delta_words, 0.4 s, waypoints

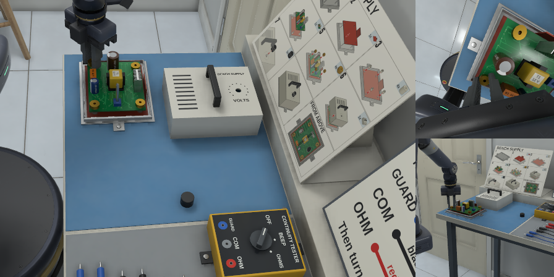R -152 849 957, 0 100 0, 78 -1 -62, 18. Base. Camera 886, 10 74 66, 99 -13 0

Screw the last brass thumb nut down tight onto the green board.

R down 1 away 1 cw 31 open 15 B500500500
